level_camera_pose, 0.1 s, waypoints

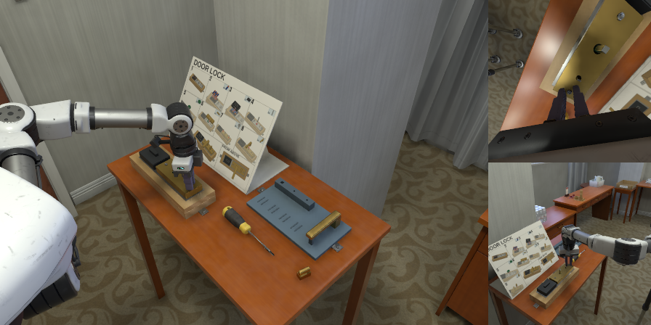R -184 782 824, 0 100 0, 9 0 100, 15. Base. Camera 865, -2 65 76, 100 4 0
R454696456500600500509500600015 B500500500

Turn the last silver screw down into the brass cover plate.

R454695456500600500511500599000
